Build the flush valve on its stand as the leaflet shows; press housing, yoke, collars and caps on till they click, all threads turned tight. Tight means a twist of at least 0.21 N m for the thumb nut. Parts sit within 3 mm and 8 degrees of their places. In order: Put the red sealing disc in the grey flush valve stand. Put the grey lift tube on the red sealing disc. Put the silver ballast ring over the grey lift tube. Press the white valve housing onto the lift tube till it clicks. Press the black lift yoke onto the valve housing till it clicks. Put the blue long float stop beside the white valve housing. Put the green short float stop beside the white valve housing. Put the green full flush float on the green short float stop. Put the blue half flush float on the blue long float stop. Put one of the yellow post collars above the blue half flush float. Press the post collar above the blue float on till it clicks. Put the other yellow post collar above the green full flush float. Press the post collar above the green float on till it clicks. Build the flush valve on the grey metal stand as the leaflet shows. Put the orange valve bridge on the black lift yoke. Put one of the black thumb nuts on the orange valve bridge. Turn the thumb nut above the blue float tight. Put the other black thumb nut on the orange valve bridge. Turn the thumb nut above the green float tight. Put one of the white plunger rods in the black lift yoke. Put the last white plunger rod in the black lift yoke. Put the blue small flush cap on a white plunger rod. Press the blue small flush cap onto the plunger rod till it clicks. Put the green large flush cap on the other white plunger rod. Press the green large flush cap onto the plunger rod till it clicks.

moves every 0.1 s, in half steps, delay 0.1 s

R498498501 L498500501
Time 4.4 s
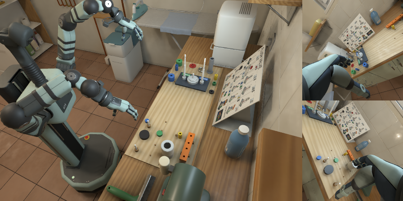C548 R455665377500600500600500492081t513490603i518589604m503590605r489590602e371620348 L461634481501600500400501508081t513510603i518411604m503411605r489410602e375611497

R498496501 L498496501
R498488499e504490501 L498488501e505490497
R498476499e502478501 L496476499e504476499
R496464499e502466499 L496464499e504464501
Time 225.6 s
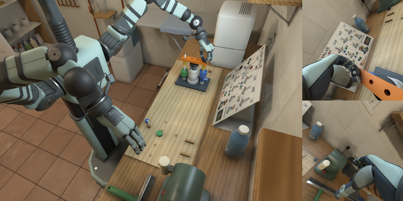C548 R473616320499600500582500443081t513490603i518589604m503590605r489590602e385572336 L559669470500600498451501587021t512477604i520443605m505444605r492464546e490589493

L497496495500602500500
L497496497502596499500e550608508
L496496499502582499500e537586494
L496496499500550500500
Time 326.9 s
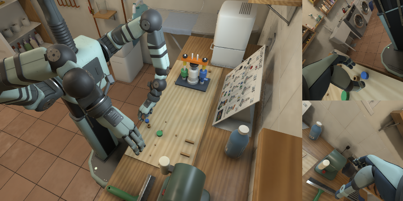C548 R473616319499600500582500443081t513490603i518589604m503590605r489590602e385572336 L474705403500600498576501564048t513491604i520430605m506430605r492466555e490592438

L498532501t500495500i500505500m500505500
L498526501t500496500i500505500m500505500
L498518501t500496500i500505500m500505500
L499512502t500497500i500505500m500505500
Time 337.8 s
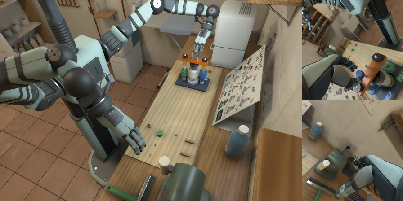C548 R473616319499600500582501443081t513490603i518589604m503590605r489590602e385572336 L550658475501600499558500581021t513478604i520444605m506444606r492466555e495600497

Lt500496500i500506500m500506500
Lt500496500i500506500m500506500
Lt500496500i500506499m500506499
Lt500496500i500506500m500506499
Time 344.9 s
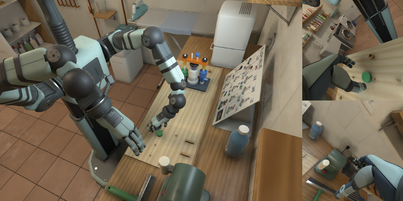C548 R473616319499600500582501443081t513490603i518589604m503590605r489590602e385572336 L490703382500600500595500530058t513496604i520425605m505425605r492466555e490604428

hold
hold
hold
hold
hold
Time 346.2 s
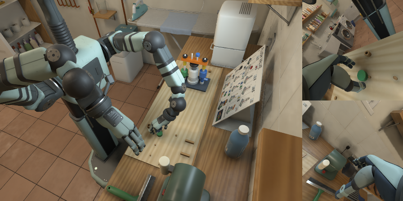C548 R473616319499600500582500443081t513490603i518589604m503590605r489590602e385572336 L491708382500600500596500529052t513493604i520428605m505428606r492466555e491608427

L499524502t500496500i500505500m500505500
L498518501t500496500i500505500m500505500
L498512501t500496500i500505500m500505500
L499508504t500496500i500505500m500506500
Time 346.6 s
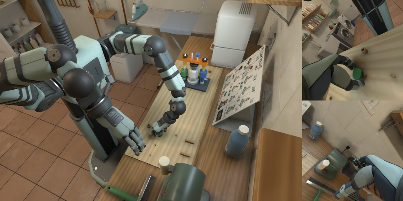C548 R473616319499600500582501443081t513490603i518589604m503590605r489590602e385572336 L491713382500600500596500529042t513488604i520434605m505434606r492466555e492612425

Lt500496500i500505500m500506500
Lt500496500i500505500m500506500
Lt500496500i500505500m500506500
Lt500496500i500505500m500506500
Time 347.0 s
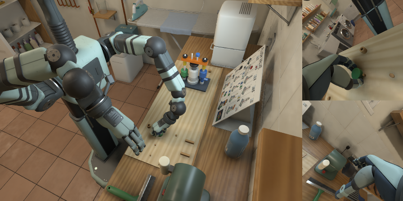C548 R473616319499600500582500443081t513490603i518589604m503590605r489590602e385572336 L491714382500600499596500529031t513484605i520440605m505441606r492466555e492613425

L498498501t500496500i500505500m500503500
Lt499500500i500505500m500500499
Lt500498500i500501500m500502499
Lt500491498i499503499m500506498r500500499
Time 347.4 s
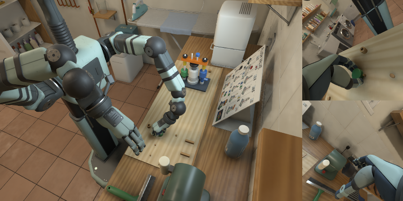C548 R473616319499600500582500443081t513490603i518589604m503590605r489590602e385572336 L491714382500600499596500529028t513484605i520444606m505443606r492466555e492613425

Lt501484496i499505498m500509497r500500497
Lt502480495i499508498m500510497
L499496502i499508498
L499478504i499509498r500500498
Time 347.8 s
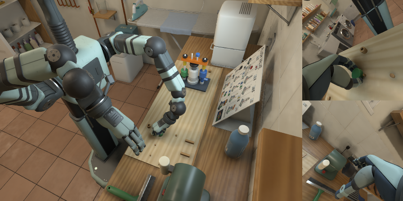C548 R473616319499600500582501443081t513490603i518589604m503590605r489590602e385572336 L491714382500600499596500529025t513482604i520444605m505444606r492466553e492613425

L498456506r500500498
L501436511500496500500r500500498
L506426521500492500500e502444536
L520422539500488500500r500500498
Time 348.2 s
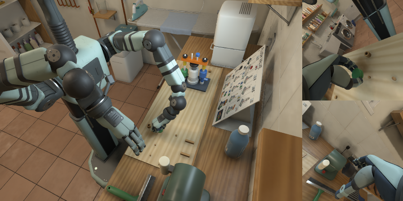C548 R473616319499600500582501443081t513490603i518589604m503590605r489590602e385572336 L492702384500600499595500532025t513482604i520445606m506444606r492466550e491603430

L532428562500484500500
L540436576500482500500
L543444581499484502500r500499498
L546450584499484502500
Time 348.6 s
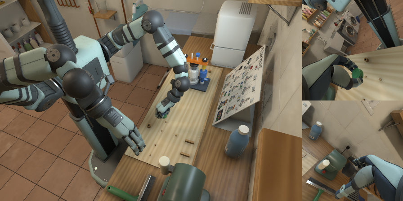C548 R473616319499600500582501443081t513490603i518589604m503590605r489590602e385572336 L498690396500600499591500542025t513482604i520445606m506444606r492466549e491593440

L545456586502484501500
L547458587502484501500
L545460586500484500500i498508497r500499499
L547460589500482500500
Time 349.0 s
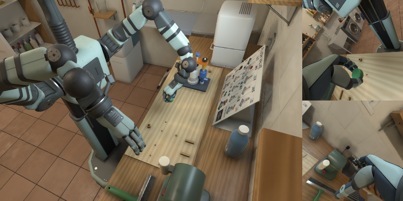C548 R473616319499600500582501443081t513490603i518589604m503590605r489590602e385572336 L508680414499600499585501552025t513482604i520445606m506444606r492465547e491585454

L545460588500484500500
L547462587502484501500
L547464587502484501500
L545464586502484499500
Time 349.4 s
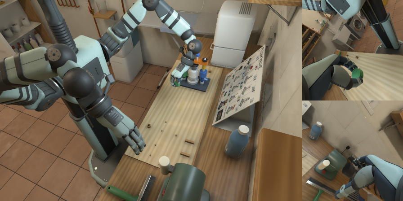C548 R473616319499600500582500443081t513490603i518589604m503590605r489590602e385572336 L519672436499600499577501564025t513482604i520445605m506444606r492464547e490582472

L547462587501482498500
L545464586500482500500
L545466586500484500500
L547464589500484500500
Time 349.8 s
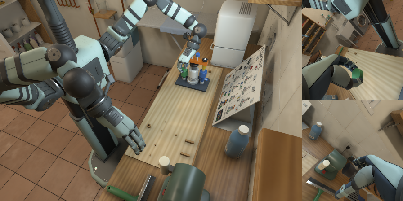C548 R473616319499600500582500443081t513490603i518589604m503590605r489590602e385572336 L528665452500600499569501572025t513482604i520445605m506444606r492464547e489582482

L545466586502484501500
L541470581502484501500
L537474573500486500500
L531482559
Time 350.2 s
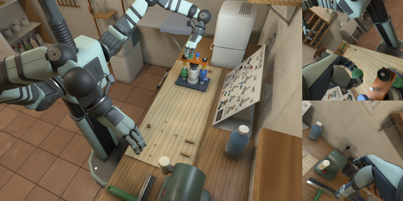C548 R473616319499600500582500443081t513490603i518589604m503590605r489590602e385572336 L538659470499600499561501579025t513482604i520445605m506444606r492464547e488588495

L521492542502496499500
L510498522
L500498506
hold
